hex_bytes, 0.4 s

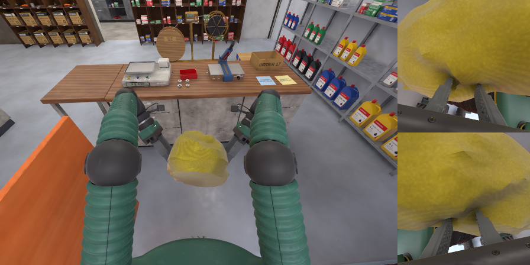R 104 507 337, -54 72 -43, 0 52 86, 43. L -109 507 342, 54 73 -41, 2 -50 -87, 42. Base. Head 0 47. Camera 1497, 0 74 68, 100 0 0

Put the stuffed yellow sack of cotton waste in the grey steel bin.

800800800800800800A46800800800800800800A4BC90834841800800
